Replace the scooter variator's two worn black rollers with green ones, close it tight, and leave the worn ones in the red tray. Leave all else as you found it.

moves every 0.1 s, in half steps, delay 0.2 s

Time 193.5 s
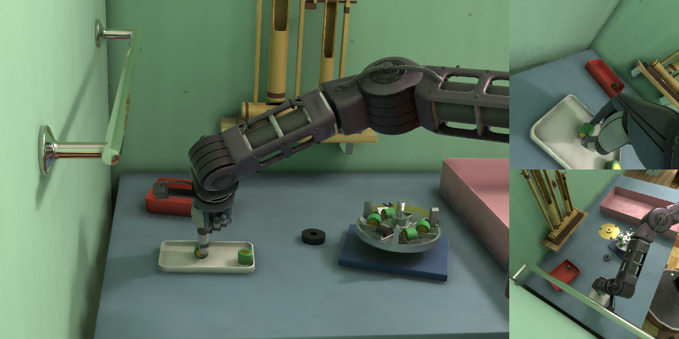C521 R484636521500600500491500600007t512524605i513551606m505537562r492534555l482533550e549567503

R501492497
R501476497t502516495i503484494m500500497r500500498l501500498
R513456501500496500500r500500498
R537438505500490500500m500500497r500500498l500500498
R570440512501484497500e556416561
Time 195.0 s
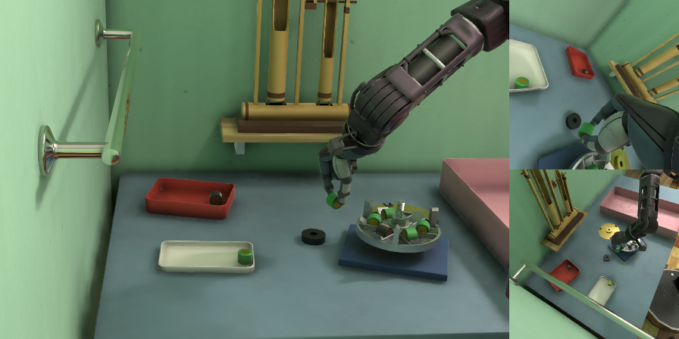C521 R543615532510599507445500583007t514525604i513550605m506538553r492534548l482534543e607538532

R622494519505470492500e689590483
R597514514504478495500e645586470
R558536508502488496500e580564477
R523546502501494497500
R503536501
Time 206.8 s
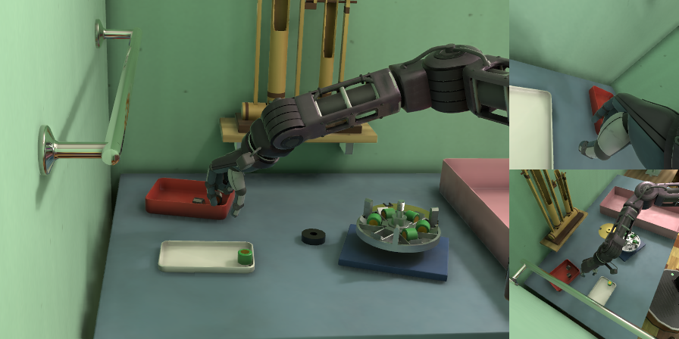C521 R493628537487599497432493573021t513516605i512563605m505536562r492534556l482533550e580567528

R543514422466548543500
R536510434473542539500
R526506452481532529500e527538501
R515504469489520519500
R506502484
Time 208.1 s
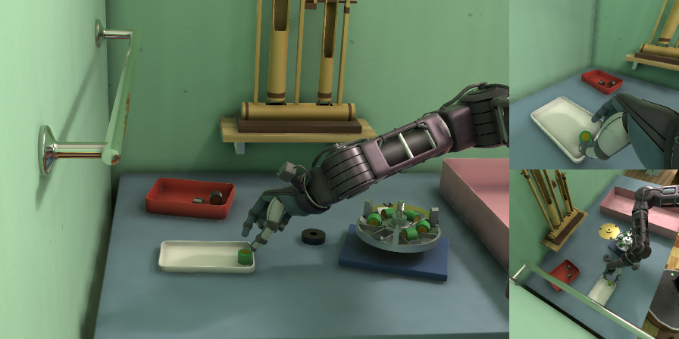C521 R502632518446583484470500595021t513516605i512563605m505536562r492534556l482533550e593582531

R494528494
R495516496
R498506497
hold
hold
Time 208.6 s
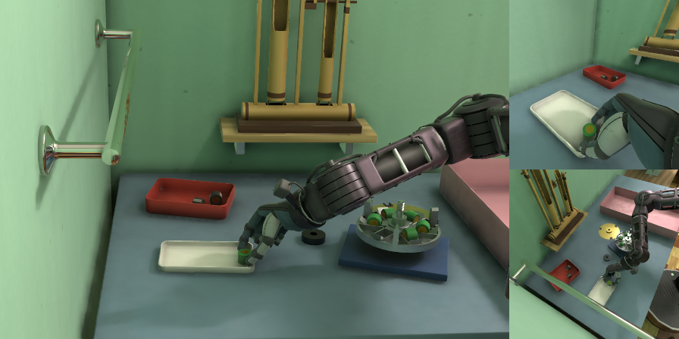C521 R501637518446583484470500595021t513516605i512563605m505536562r492534556l482533550e592585529

hold
Rt500505500i500495500
hold
Rt500505500i500495500
Rt500504500i500494500
Rt500504500i500494500
Rt500504500i500494500
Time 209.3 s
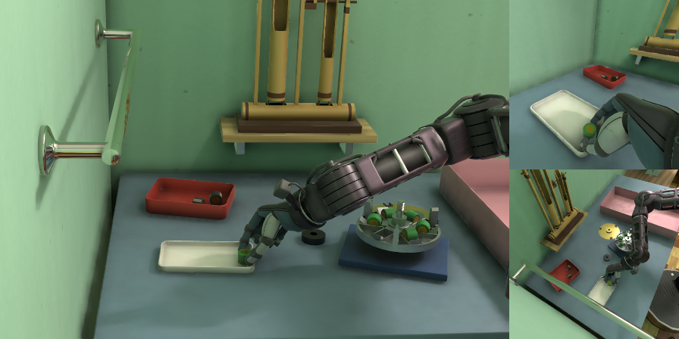C521 R501637518446583484470500595013t513521605i513558606m505536562r492534556l482533550e592585529

Rt500501500i500498500
Rt500506498i501493498r499500499
Rt501512497i502488496m500500498r500500497l500500498
Rt501515495i502485494m500500497
R499494498501498497500i502486495l500500498
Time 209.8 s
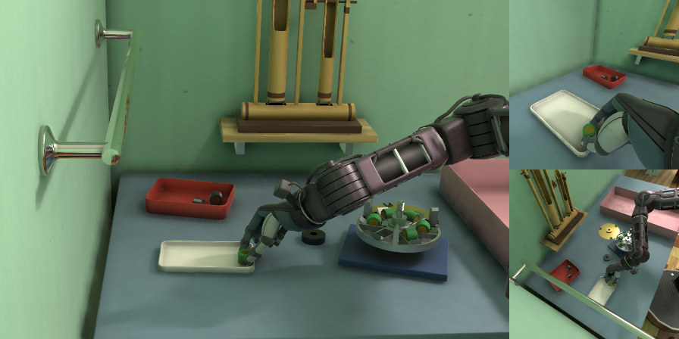C521 R501637518446583484470500595009t513523604i513554605m505536561r492534554l482533549e592585529

R499486498502496496500t501516495i502486495m500500497r500500498l500500498
R496480498506486487500r500500498
R492480498514470470500m500500497r500500498l500500498e476446506
R488484496521454455500
R484488494530446450500m500500497r500500498l500501498
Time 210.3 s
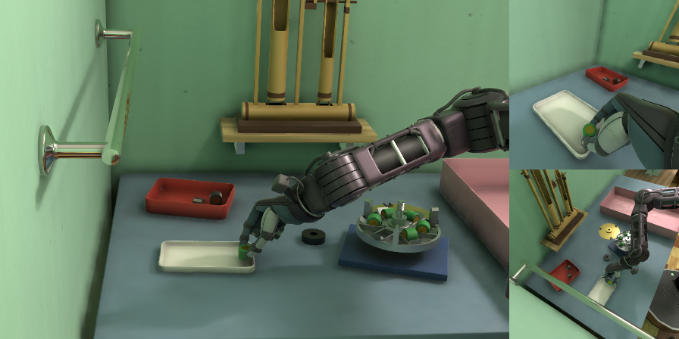C521 R501634518457589482460499592009t513523604i513553605m505536557r492534551l482533546e589580530

R485494491537442450500
R486496490542442451500
R488496489548442457500m500501498r499501498l500501499e439456472
R488498489552440462500e445458471
R491500489555442467500
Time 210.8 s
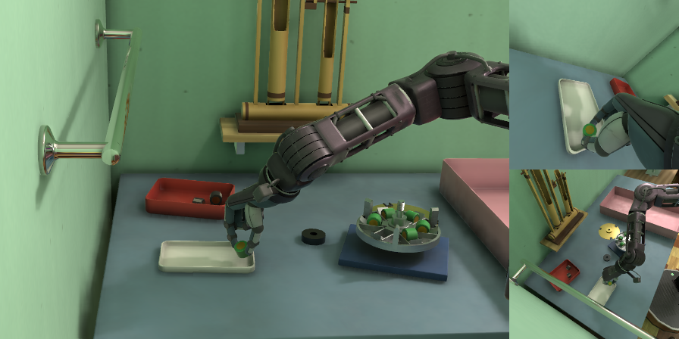C521 R499633517503600505421499561009t513523604i513553605m505537554r492534549l482534544e575566526

R492500488558442475500
R494504487559442481500
R496506486558444486500r500501499l500500499
R497510488551454494500
R499512491538466497500e485504488
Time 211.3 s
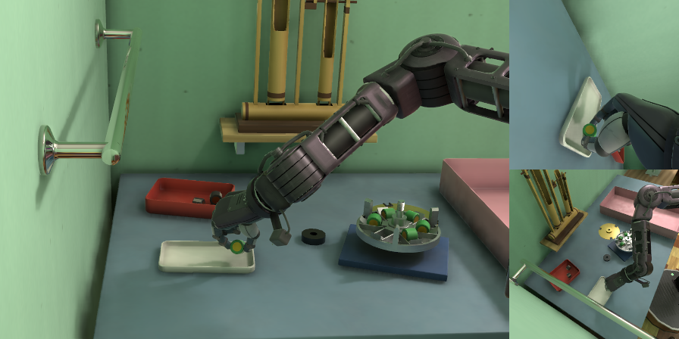C521 R497634516507582557401500513009t513523604i513553605m505537553r491535548l482535543e565562520

R500516493523478499500e488504493
R501514497510490501500
R501510497
hold
hold
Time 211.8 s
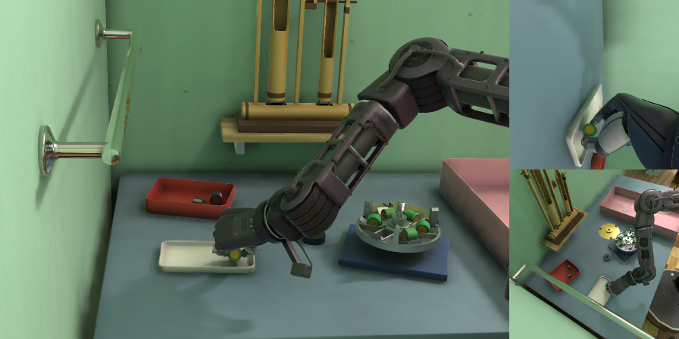C521 R496637516497569572400500495009t513523604i513553605m505537553r491535547l481535543e563563518

hold
Rt501508498i501493498
Rt500501500i500499500
Rt500498500i500502500
Rt500496500i500504500
Rt500495500i500504500
Rt500497500i500504500
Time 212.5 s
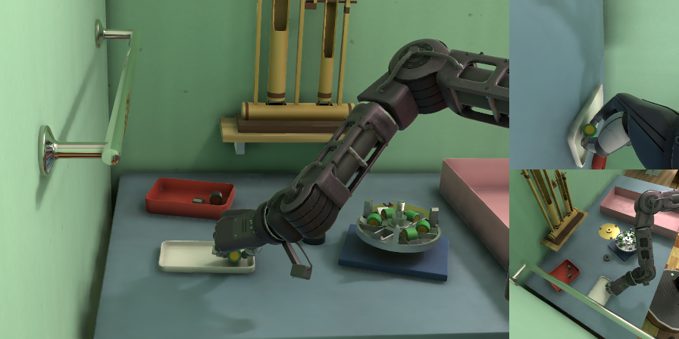C521 R496637516497569572400500496012t513522604i513555605m505537553r491535547l481535543e563563518

Rm500499504r500498502l500500501
Ri500502500m500500505r500499505l501498505
R500492496t500499500m500501506r500499504l500499503
R501480490500504500500m500500505r500500503l501499505
R499474491491518501500m500499504r500501503
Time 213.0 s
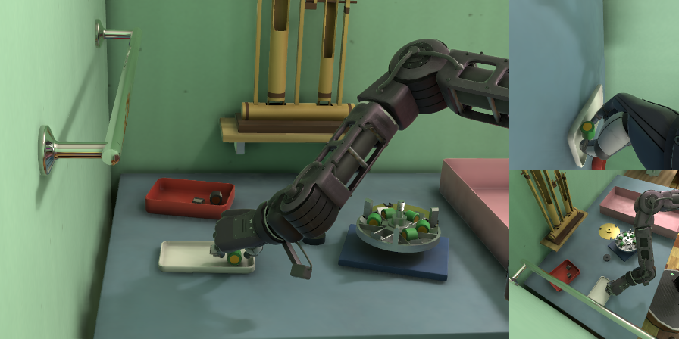C521 R496637516497570572400500496018t512518604i513560605m505537557r492534550l482534545e563563518

R498478494479540501500m500499503r500501503l501499503
R497484502469558503500r500500502l500500501
R496490505467568507500r500500502l500500501e484506486
R498492508465572513500e480498484
R500492507469572518500r500500501
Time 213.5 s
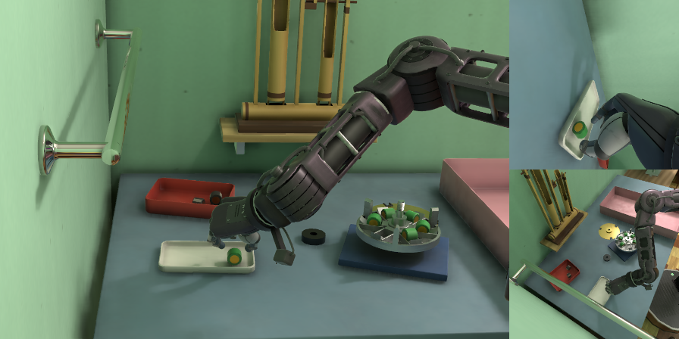C521 R496632515516580558404500526018t512517604i513561605m505536562r492534554l482533549e561563516

R501492509471574521500
R504496509473572525500
R504494509478572529500
R504494509482572531500
R504494507486568533500
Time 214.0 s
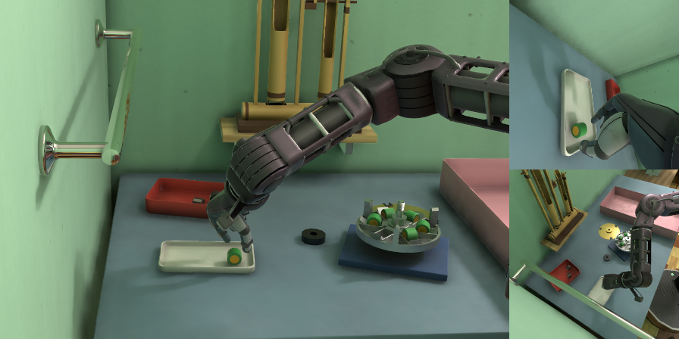C521 R497632516525595518439500579019t512517604i513561605m505536562r492534555l482533550e559564514

R505496504491562530500
R505498504495552525500e481444474
R503498501498536518500
R503494501500522512500
R502498499
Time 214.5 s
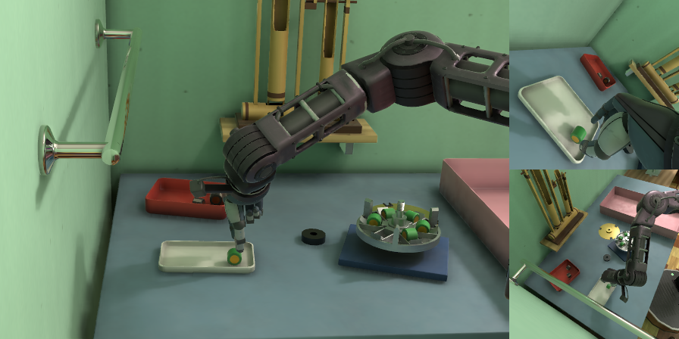C521 R497631518502600500491500600019t512517604i513561605m505536562r492534555l482533550e556555510

hold
R501500497500500500500
R501498497
hold
hold
hold
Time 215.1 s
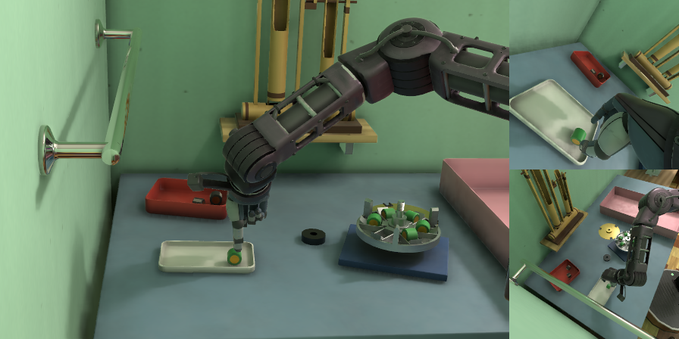C521 R497631518500600500496500600019t512517604i513561605m505536562r492534555l482533550e556555511

R501508490
R502518484501498502500
R503524486
R503524493
hold
R501504497
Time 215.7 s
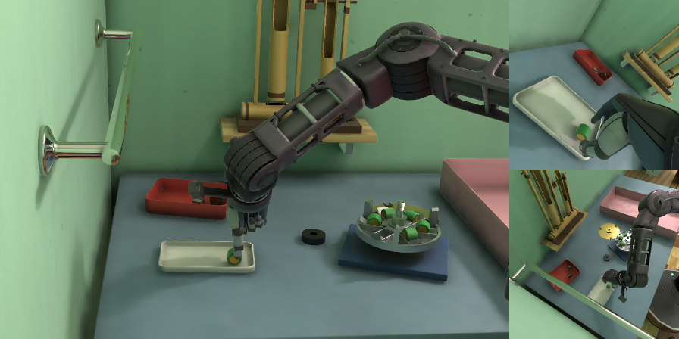C521 R497635516500600500495500600019t512517604i513561605m505536562r492534555l482533550e555558510

R501500497
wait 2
Rt500505500i500495500
hold
Ri500495500
Rt500504500i500495500
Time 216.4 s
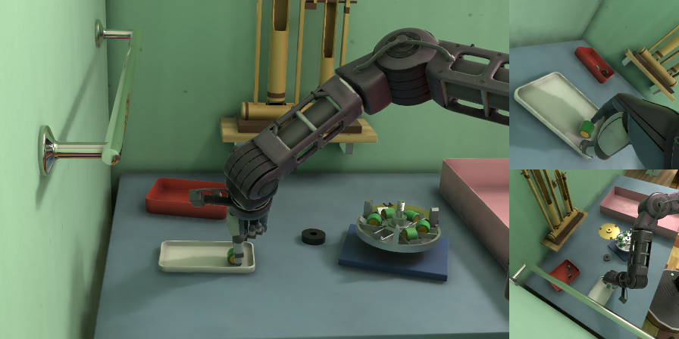C521 R497636516500600500495500600015t512520604i513559605m505536562r492534555l482533550e555558510

Rt500504500i500495500
Rt500504500i500495500
Rt500504500i501494500
Ri501496499
Rt501508497i502491496m500500498r500500498l500500499
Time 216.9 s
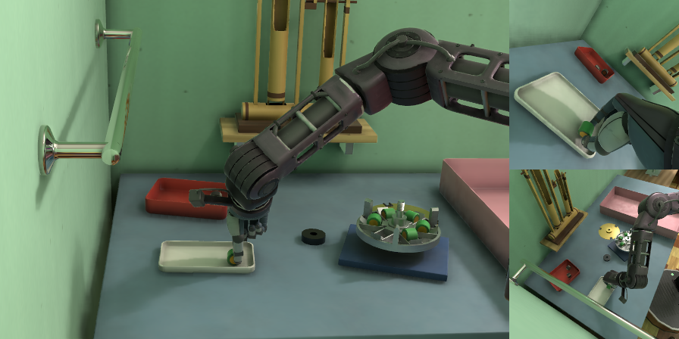C521 R497636516500600500495500600007t512525605i513553606m505536562r492534555l482533550e555558510

Rt501514495i502486494m500500497l500500498
R502492499t502515495i502486495r500500497l501500498
R502478499m500500497l501500498
R516464499500496500500r500500498l501500498e516468514
R542454502501486497500m500500497r500500498l500500498e535448528
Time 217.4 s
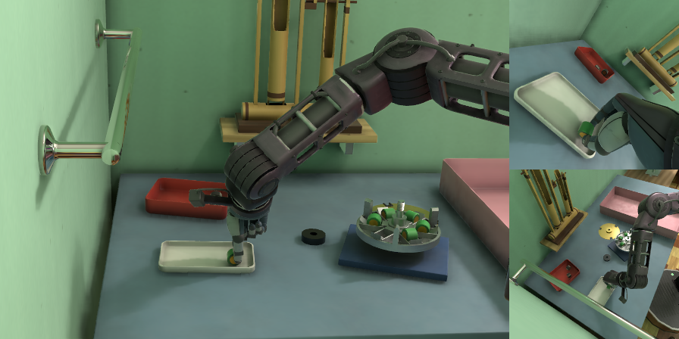C521 R498635516500600500495500600006t513526604i513551605m505536559r492534553l482533548e556557510

R574452507501472494500r500500498l500500498e559424540
R601458513502462492500e577418545
R619466514501456490500m500500498r500500498l500500498e593428547
R625470512502456489500e611452554
R624470511502456489500
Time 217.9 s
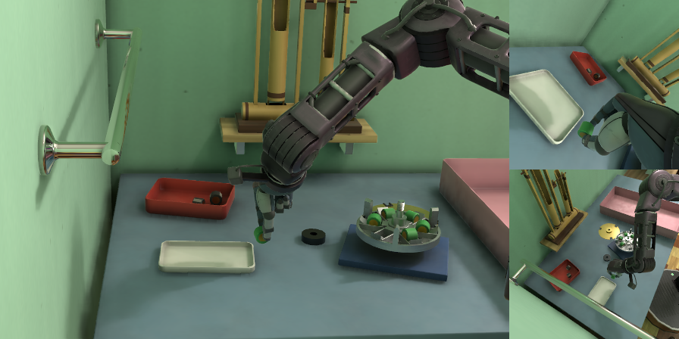C521 R514625518503600502474499597006t513525604i513551605m505536556r492534550l482533545e571540520

R620468513503456491500m500501498r500501498l500501499
R620470513505454490500e653498542
R616474511506456491500e675532539
R594490506506466494500e651554527
R557516504502480496500e592558514
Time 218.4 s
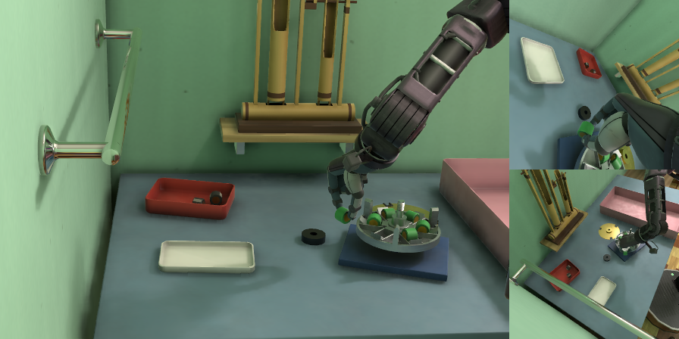C521 R545617522510599508438500579006t513525604i513551605m505537553r492535548l482534543e609538532

R524532501501490497500r499501499l500501499e538546507
R504530500e510530505
R499518498
R502508499
hold
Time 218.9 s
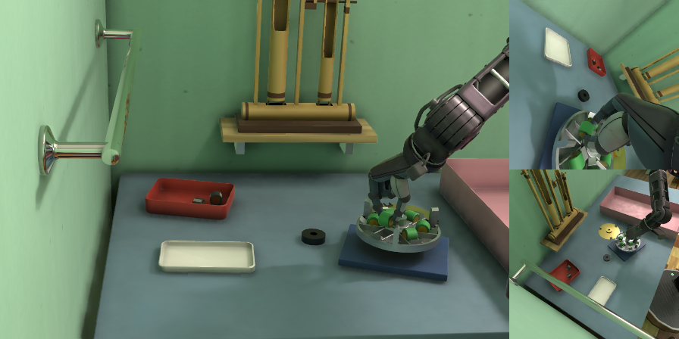C521 R556622523510599511428500569006t513526604i513551605m505538553r491536547l482535543e621548534

hold
hold
hold
R497500499502500499500
R497502499
R497504499502502499500
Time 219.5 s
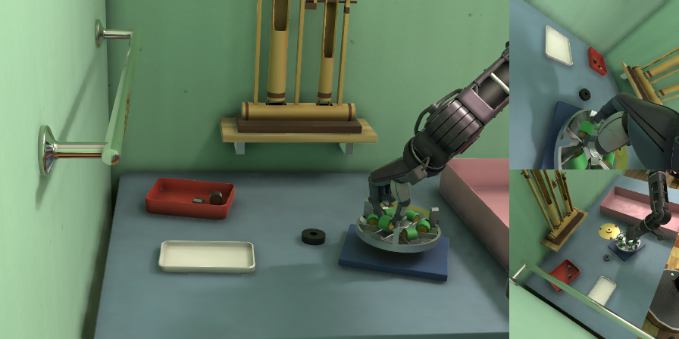C521 R556622523510599511428500569006t513526604i513551605m505538553r491536547l482535542e620548534

R497508499
R499510498
R499510498
R501510497e504514502
R499510498e507522503
